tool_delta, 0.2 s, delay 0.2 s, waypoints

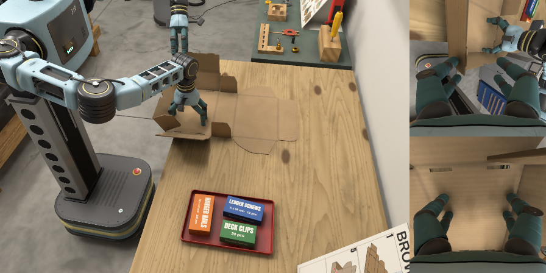R -73 809 855, 0 100 0, -98 0 18, 98, tips 18 -57 131, 19 57 131, -19 57 131, -19 -57 131. L -104 670 1048, 0 75 -66, 0 -66 -75, 63, tips 19 39 131, 19 -40 131, -19 -40 131, -19 40 131. Base. Camera 1675, -1 73 69, 100 2 0

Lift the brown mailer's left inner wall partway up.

R500499510501500500498t500500500i500499501m500497501r500499500 L540512471513524467485t500488500i500505500m500512500r500488500 B499500500
